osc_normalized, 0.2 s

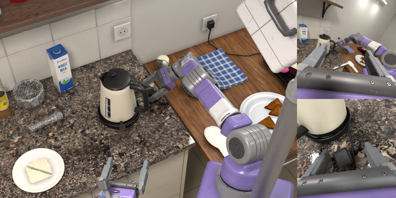R 490 -555 33, 67 41 -62, 53 -85 0, 88. L 346 66 442, 10 -99 -7, -98 -11 14, 94. Camera 76 704 1544, 20 -61 -76, -95 -31 0

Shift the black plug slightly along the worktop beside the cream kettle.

[-0.042, -0.026, 0.113, 0.000, 0.000, 0.000, -0.87, 0.000, 0.000, 0.000, 0.000, 0.000, 0.000, -1.00]
